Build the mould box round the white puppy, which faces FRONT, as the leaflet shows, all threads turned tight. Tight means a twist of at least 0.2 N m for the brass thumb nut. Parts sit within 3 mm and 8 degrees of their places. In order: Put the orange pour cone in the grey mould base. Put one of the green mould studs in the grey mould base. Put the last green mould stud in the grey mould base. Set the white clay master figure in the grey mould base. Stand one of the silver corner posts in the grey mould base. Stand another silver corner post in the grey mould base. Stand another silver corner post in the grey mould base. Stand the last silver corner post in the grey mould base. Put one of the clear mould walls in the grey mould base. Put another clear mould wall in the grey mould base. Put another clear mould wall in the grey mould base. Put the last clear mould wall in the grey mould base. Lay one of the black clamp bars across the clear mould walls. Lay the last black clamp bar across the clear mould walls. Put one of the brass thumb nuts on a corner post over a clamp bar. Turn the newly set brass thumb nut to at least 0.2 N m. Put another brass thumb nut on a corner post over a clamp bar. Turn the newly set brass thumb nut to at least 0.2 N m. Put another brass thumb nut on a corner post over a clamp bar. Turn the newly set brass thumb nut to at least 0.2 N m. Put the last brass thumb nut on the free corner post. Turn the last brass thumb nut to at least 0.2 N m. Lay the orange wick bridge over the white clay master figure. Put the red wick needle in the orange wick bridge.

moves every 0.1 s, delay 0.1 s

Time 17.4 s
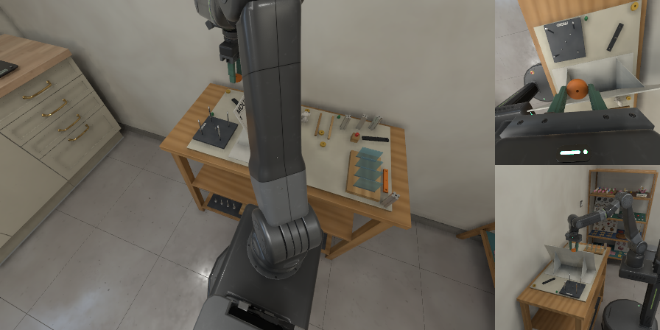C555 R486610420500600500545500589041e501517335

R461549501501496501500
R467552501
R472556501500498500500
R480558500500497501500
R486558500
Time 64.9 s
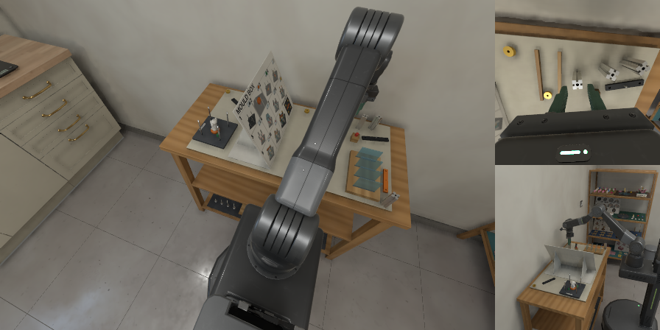C555 R612656429500600500598500481038e560552366

R499522500
R499518499
R500511499
R499504499
hold
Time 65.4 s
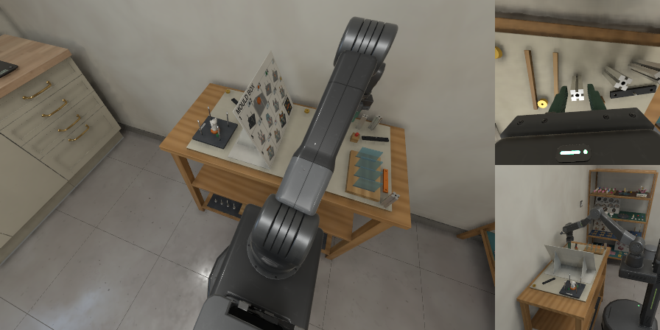C555 R612667429500600500598500481038e562557369

R499499500
R500499499500500500462
hold
hold
hold
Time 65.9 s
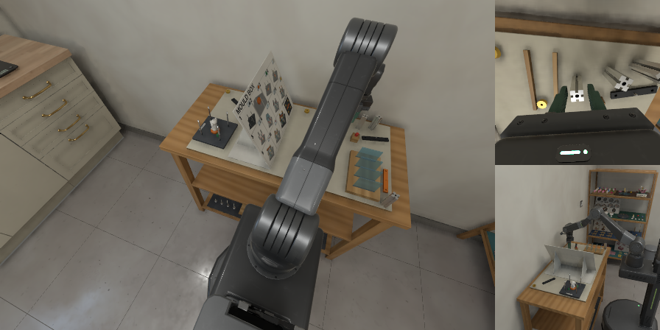C555 R612667429500600500598500481032e562557369

hold
hold
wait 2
R499491500
R496480500
R486466499
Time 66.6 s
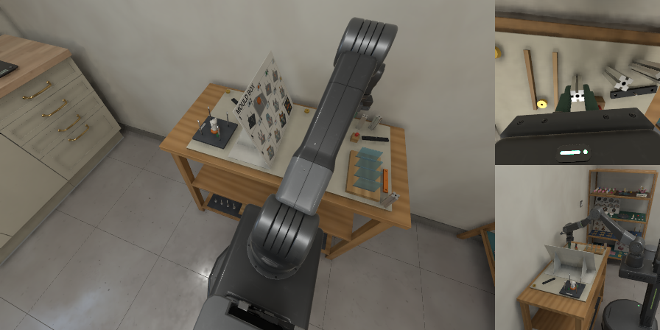C556 R612666429500600500598500481022e562557369

R474456499500501500500
R462453499500502500500
R454455499500502500500
R451457498500502500500
R451457498500502501500
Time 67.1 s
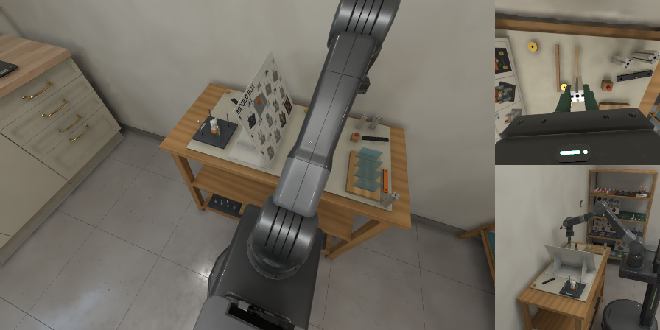C555 R597644429501600500598500479022e550541362

R452457499500502501500
R452457499
R451456499500502500500
R451456499
R452457498499502501500
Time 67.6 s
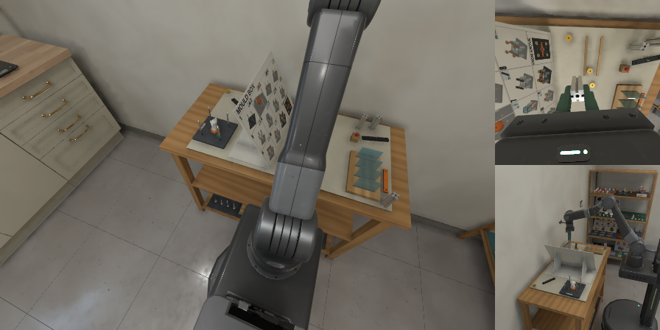C555 R570621428501600501597500475022e534526350

R452458498499502501500
R450459499500502500500
R448461499500502500500
R445466499500502501500
R443473499500502501500
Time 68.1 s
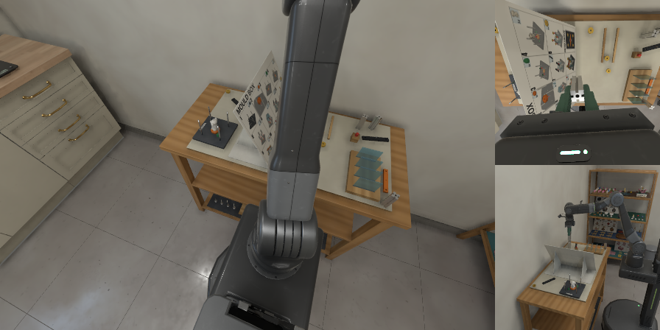C555 R543599428501600500596499472022e522518340

R440481499500503500500
R438490499500503500500
R437501498500502501500
R438512498500502501500
R442522498500502501500
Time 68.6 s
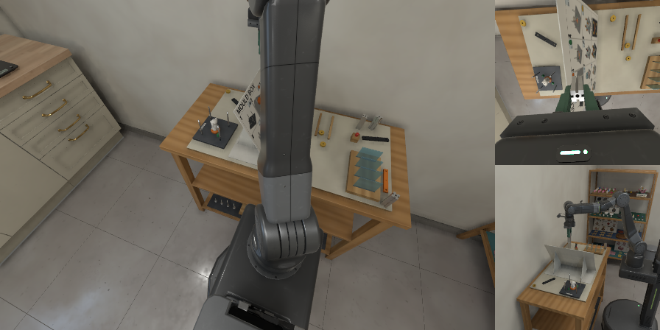C555 R510591428501600500594499467022e510517337

R446531499500502501500
R453540499500502501500
R461547498501502500500
R471554498
R481556498
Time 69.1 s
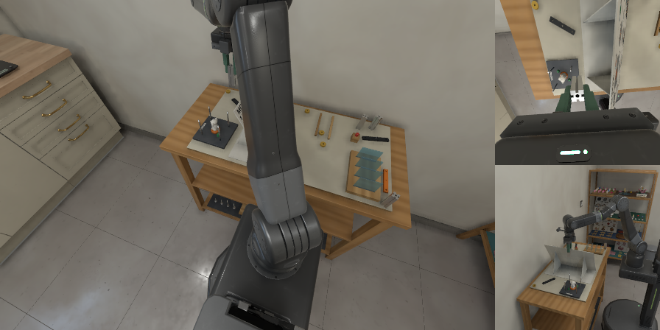C555 R482610428501600500593499463022e498521341

R490551499500500501500
R496542499
R499529499
R501517498
R501506498
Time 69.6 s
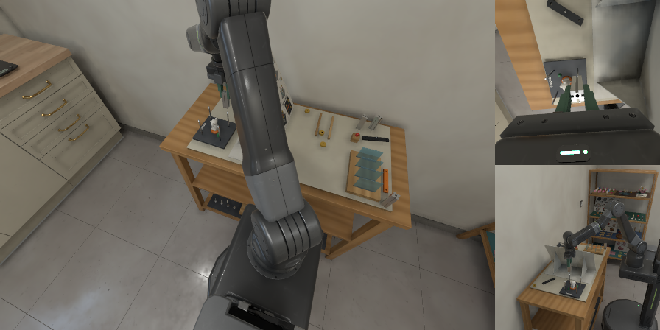C556 R476635428500600500593500463022e492528350

R501501499
hold
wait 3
R501499498
R502499498
hold
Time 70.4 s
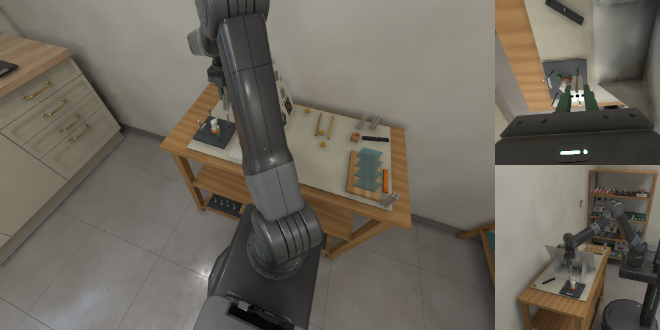C555 R476637428500600500593500463022e492529351

hold
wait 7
R501501499
R501503499
R500504499
R500504498
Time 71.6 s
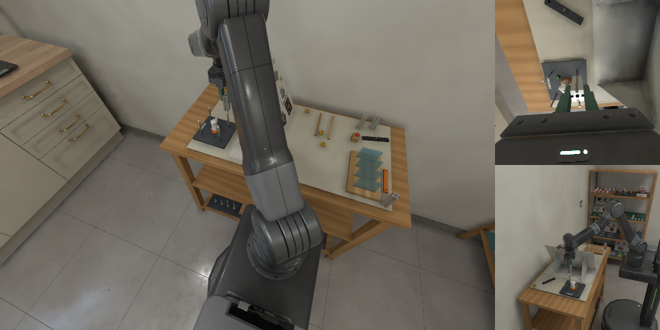C555 R477639428500600500593500463022e492530351

R500503498500501500500
R501503499
R501503499
R501504499
R500504499
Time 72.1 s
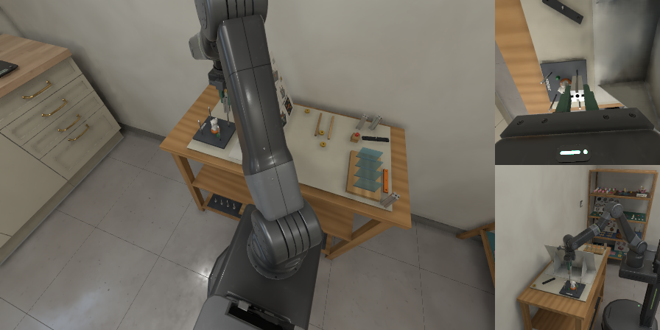C555 R477641428500600500593500462022e491530352

R500504499
R501503498
R501503498
R501503499
R500503499
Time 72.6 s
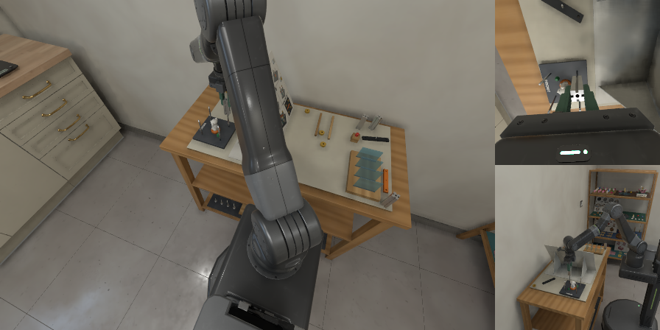C555 R477643427500600500593500462022e491531353

hold
hold
hold
R501505499
R501513499
R501520499
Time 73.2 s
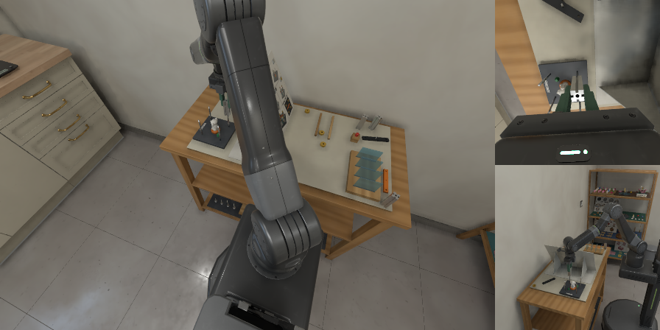C555 R477645428500600500593500462022e490532354

R501523499
R501525499
R500523499
R500519499
R501514499
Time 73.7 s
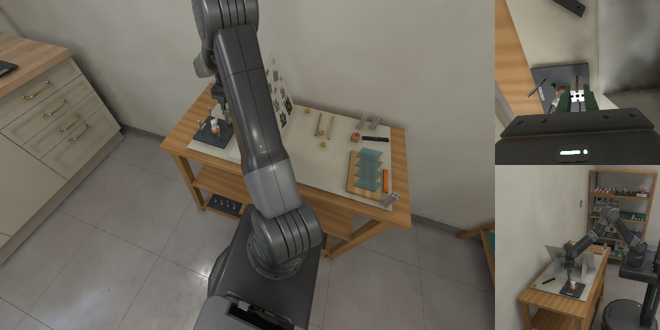C555 R477658428500600500593500462022e488538359

R501510499
R500506499500500500510
R500503499500500500509
hold
hold
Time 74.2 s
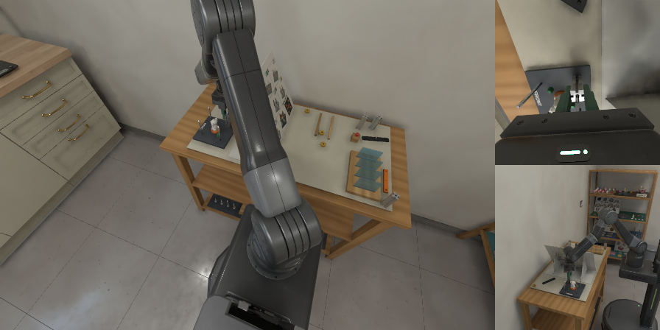C555 R477663428500600500593500462022e487541362

hold
hold
hold
hold
R501491498
R501481498
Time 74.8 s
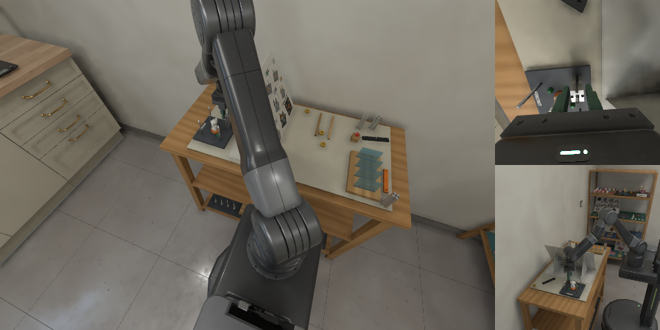C555 R477663428500600500593500462031e487541362

R501465499
R502451499
R504443498
R507440498500500500507
R511440498500501499500
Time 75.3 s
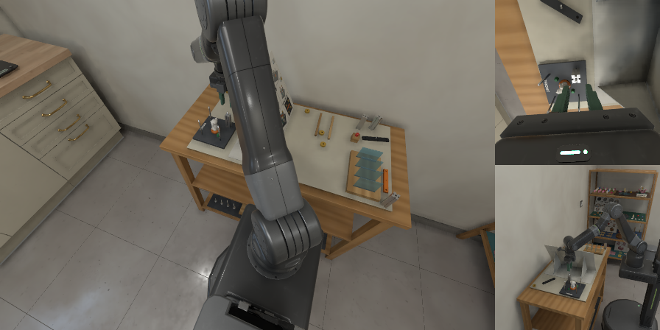C555 R478637427500600500593500462031e493528350

R515441498
R523444498500501500500
R532448498500502500500
R542458497499502500500
R550469497499502500500
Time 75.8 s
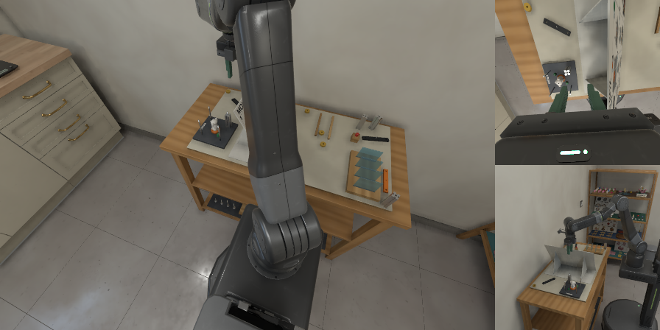C555 R490610427500600500592500460038e500520341

R556483498500502500500
R560494498500502500500
R561503498500502500500
R561507498500502499500
R560511499500502499500
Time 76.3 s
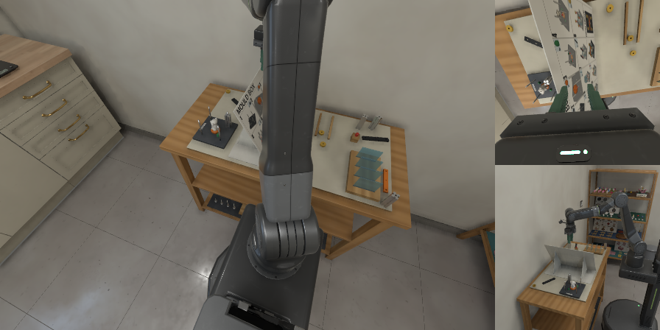C555 R524606426500600500590500456038e515517339

R559515499
R558518499500502500500
R557520500
R556523500
R555525500
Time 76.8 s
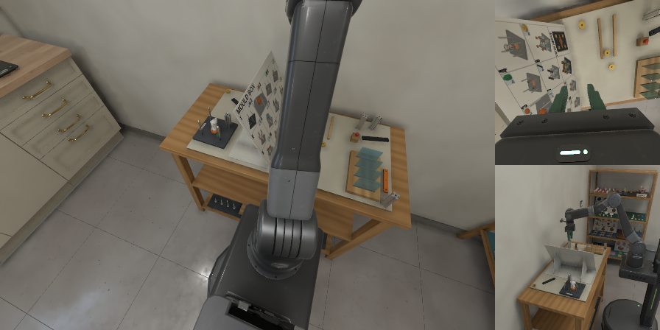C555 R553615427499600499589500454038e525521344

R554526501501501499500
R554527501
R554527501500502499500
R554527501500503499500
R554527501501503500500
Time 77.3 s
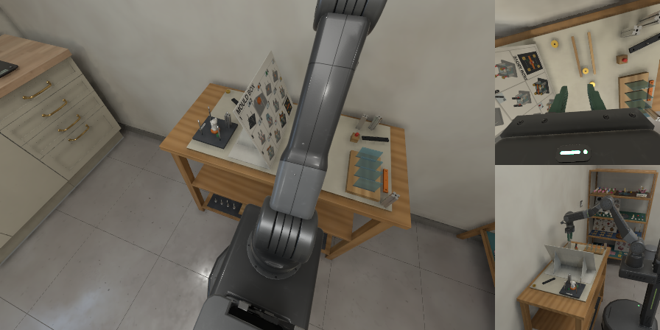C555 R586631428500600499587500451038e543533356

R554526500501503500500
R554525500500504499500
R554525501500504499500
R553524501500504500500
R551523501501505500500
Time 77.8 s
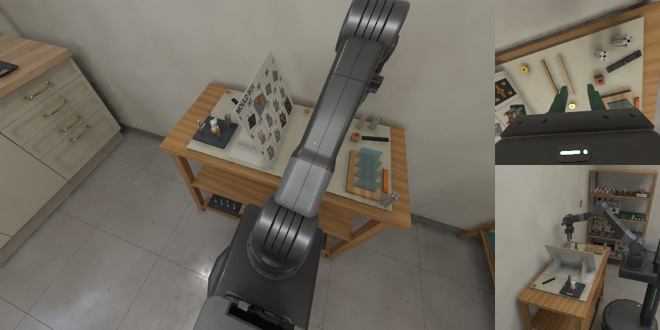C555 R613644428500600500584500446038e557545362

R544520500501504499500
R535516500500504499500
R520512500
R509510500
R502504499
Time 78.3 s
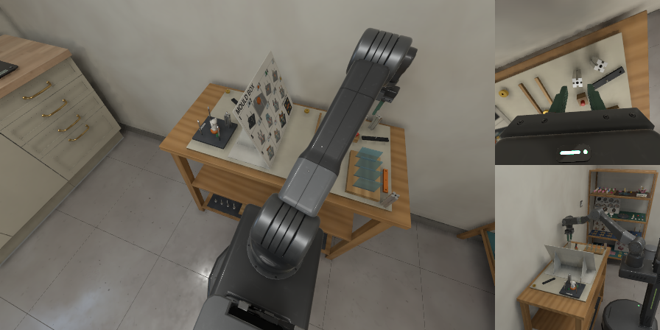C556 R631654429500600500581500441038e570561367

hold
hold
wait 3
R498499500
R497499500
hold
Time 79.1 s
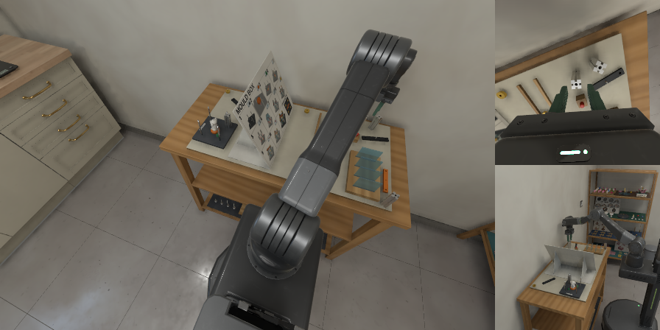C555 R632655429500600500581500441038e571562367

R499499500
hold
hold
hold
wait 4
R499507499
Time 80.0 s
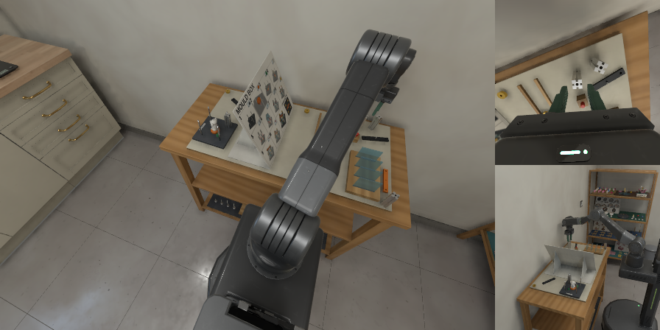C555 R631655429500600500581500441038e571562367

R499516499
R499522499
R499522500
R499518500
R498512499
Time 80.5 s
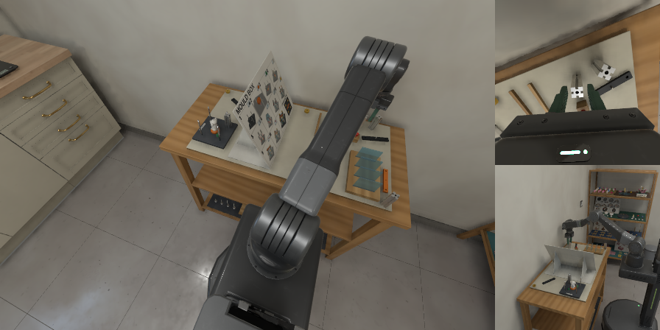C555 R631665429500600500581500441038e572566369

R499504499
hold
R499499499500500500462
hold
hold
hold
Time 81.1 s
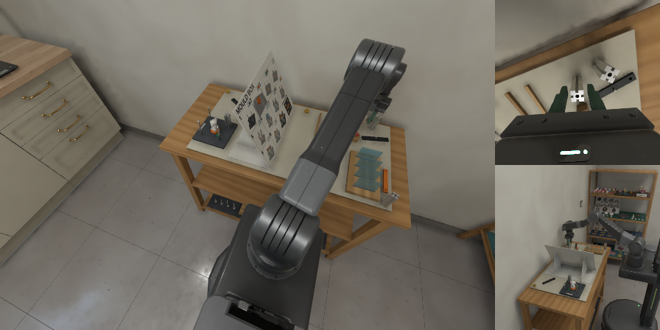C555 R631667429500600500581500441037e572568369

hold
hold
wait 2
R499490499
R496480499
R486468498
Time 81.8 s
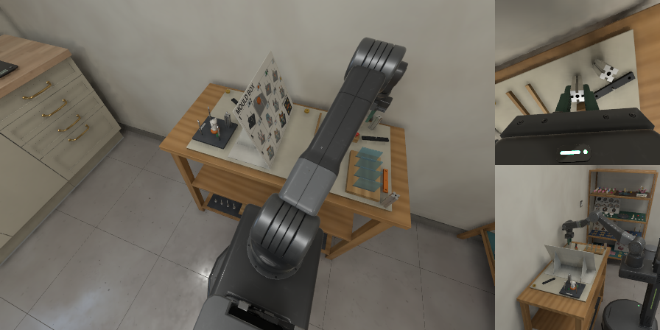C556 R631665429500600500581500441022e572567369

R473460496500499500500
R461457494500498500500
R452460493500498500500
R448462493500498500500
R448462492500498500500
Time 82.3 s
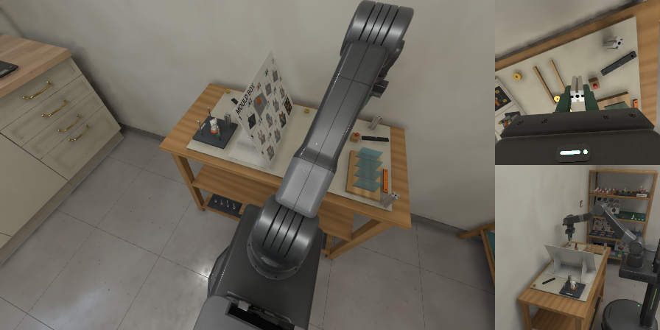C555 R613644427500600500582500443022e561548363

R448462492500498501500
R448462492500497501500
R448462492
R448461492499498500500
R449461492499497500500
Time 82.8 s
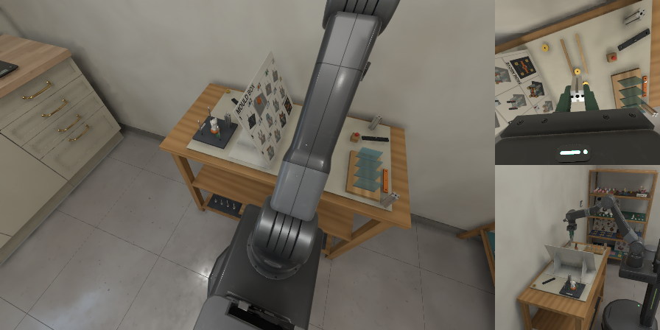C555 R582622422500600500585500447022e539526348

R449462492
R449462493500498501500
R448462493500498501500
R448463492500498501500
R447466492500497500500
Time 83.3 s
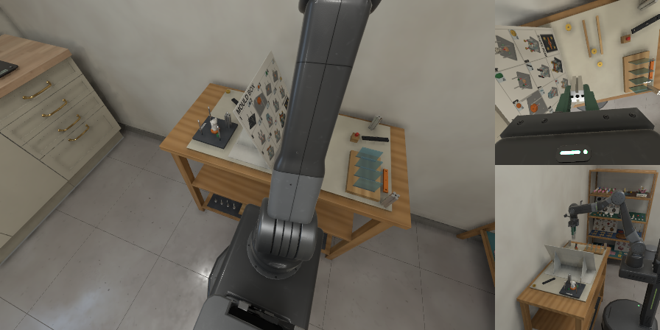C555 R557603419500600500587500450022e528517337

R444470492500497500500
R442475491500498501500
R440482491500498501500
R439488491500497501500
R438496491499497500500
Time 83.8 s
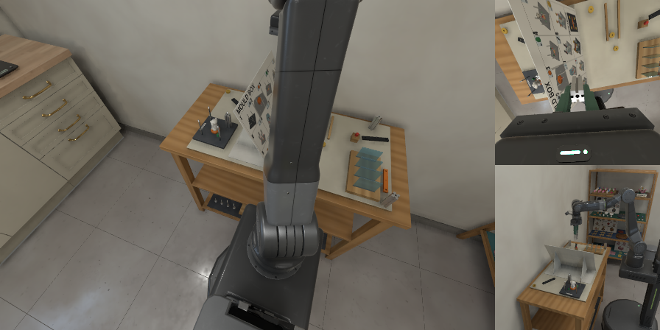C555 R526590415500600501589500454022e517511325

R438503490500497500500
R438511491500497501500
R440517491500497501500
R443525492
R446531492500498501500
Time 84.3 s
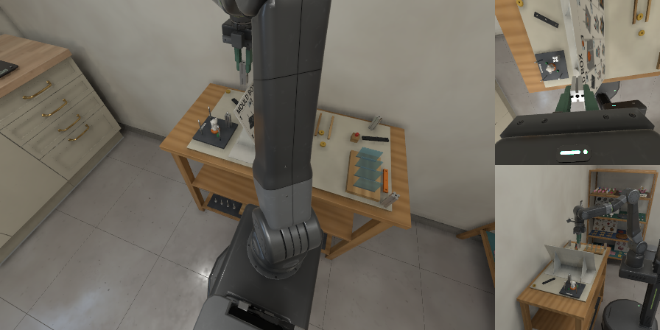C555 R492596410501600500591499459022e507510322

R452538493500497501500
R459545494
R469552495500499501500
R479555496
R489551498
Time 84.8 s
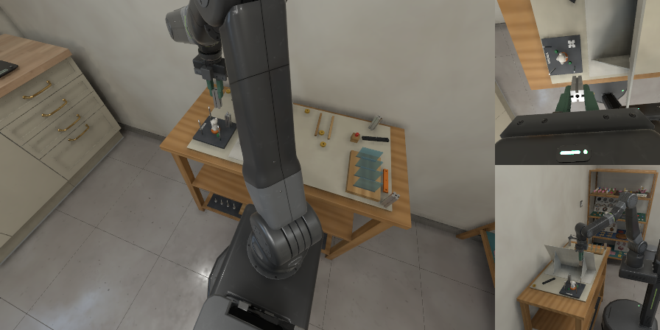C555 R470620407500600500593500462022e496515329

R495542499
R499528499501499500500
R500517499
R501507499
hold
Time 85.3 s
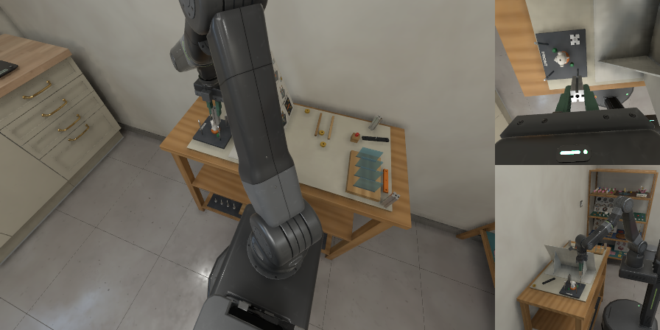C555 R468637406500600500593500463022e490521337

R501499499
hold
hold
hold
R502499499
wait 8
R501500499
R501502499
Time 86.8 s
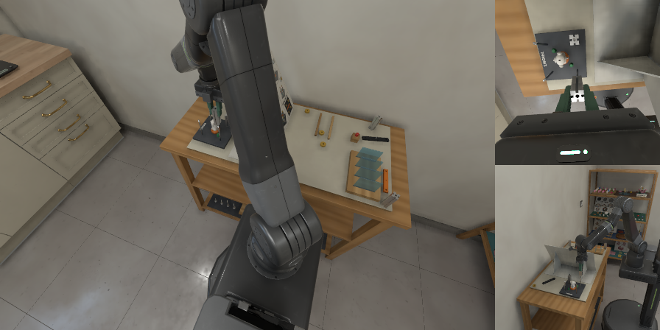C555 R468637406500600500593500463022e490521337

R501504499
R501504499
R501503499
R501503499
R501504499499500500500
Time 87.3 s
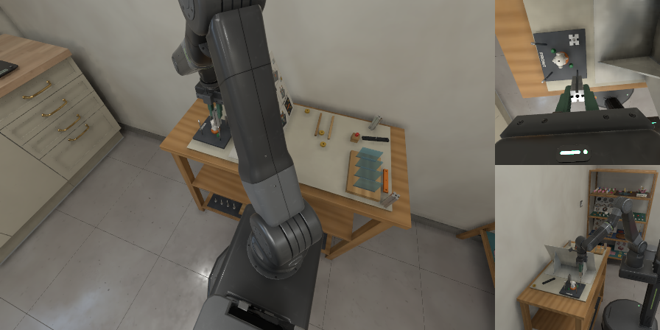C555 R468640407500600500593500463022e489522338

R501504499
R500504499
R500504499
R501504499
R501503499
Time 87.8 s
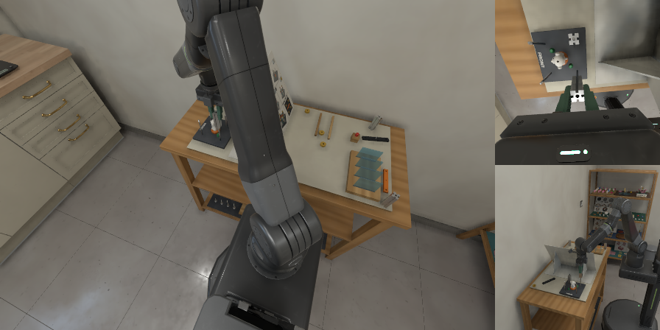C555 R468642407500600499593500463022e488523340

R501503499
R500504499
R501504499
hold
R501499500
R501499499
